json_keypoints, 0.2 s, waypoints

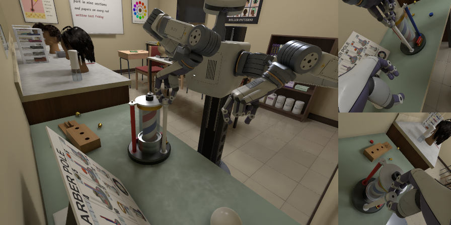R 509 75 247, 0 -1 -100, 15 -99 1, 17, tips 15 30 124, 24 62 126, 6 62 125, -10 43 56, -22 42 51. L 423 302 225, -1 0 -100, -64 77 1, 41, tips 14 -19 125, 24 -74 125, 6 -74 125, -10 -41 66, -21 -39 60. Base. Camera 932 446 470, -69 -58 -44, -66 75 5
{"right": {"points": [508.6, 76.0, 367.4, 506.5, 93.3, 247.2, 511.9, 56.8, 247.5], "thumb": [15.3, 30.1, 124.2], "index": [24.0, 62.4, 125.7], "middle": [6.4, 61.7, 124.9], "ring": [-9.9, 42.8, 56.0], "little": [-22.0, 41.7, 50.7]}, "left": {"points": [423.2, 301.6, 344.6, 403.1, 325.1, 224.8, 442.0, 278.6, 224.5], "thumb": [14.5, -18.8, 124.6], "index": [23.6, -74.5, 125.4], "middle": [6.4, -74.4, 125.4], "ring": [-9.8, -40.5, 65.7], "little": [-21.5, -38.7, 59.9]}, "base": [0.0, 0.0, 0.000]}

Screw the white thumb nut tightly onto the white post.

{"right": {"points": [509.3, 75.3, 367.8, 500.6, 91.4, 247.6, 518.7, 57.4, 247.9], "thumb": [14.8, 28.0, 124.2], "index": [24.0, 63.9, 125.7], "middle": [6.3, 63.8, 125.0], "ring": [-10.1, 42.5, 55.9], "little": [-21.7, 41.7, 50.6]}, "left": {"points": [423.1, 301.6, 344.6, 403.0, 325.1, 224.8, 442.0, 278.5, 224.5], "thumb": [14.5, -18.6, 124.6], "index": [23.7, -75.2, 125.4], "middle": [6.4, -74.2, 125.4], "ring": [-9.9, -40.8, 64.8], "little": [-21.0, -39.1, 59.5]}}
